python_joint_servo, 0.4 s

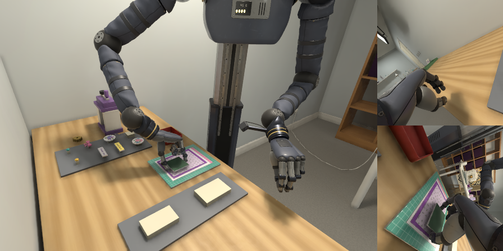R joints 0 57 -49 92 -72 46 31, 285 -234 27, 38 32 -86, -61 79 2, 42, tips 15 8 124, 15 87 125, 6 43 68, -10 41 61, -22 40 55. L joints -8 14 -42 94 119 42 -103, 444 72 74, 48 1 -88, -88 4 -48, 13, tips 15 -33 125, 24 -60 126, 6 -60 125, -10 -41 66, -21 -39 60. Torso joints 897. Base. Camera 883 -200 477, -89 1 -45, 0 100 2
right.servo_j([-0.007, 0.989, -0.852, 1.605, -1.262, 0.796, 0.549])
right.gripper.move(0.042)
right.move_thumb(0.015, 0.008, 0.124)
right.move_index(0.015, 0.087, 0.125)
right.move_middle(0.006, 0.043, 0.068)
right.move_ring(-0.010, 0.041, 0.061)
right.move_little(-0.022, 0.040, 0.055)
left.servo_j([-0.143, 0.245, -0.737, 1.647, 2.079, 0.733, -1.791])
left.gripper.move(0.013)
left.move_thumb(0.015, -0.033, 0.125)
left.move_index(0.024, -0.060, 0.126)
left.move_middle(0.006, -0.060, 0.125)
left.move_ring(-0.010, -0.041, 0.066)
left.move_little(-0.021, -0.039, 0.060)
torso.move(0.897)
base.move(0.000, 0.000, 0.000)

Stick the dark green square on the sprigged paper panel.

right.gripper.move(0.049)
right.move_thumb(0.015, 0.004, 0.124)
right.move_index(0.015, 0.091, 0.125)
right.move_middle(0.006, 0.043, 0.073)
right.move_ring(-0.010, 0.041, 0.063)
right.move_little(-0.021, 0.040, 0.058)
left.move_thumb(0.015, -0.032, 0.125)
left.move_middle(0.006, -0.061, 0.125)
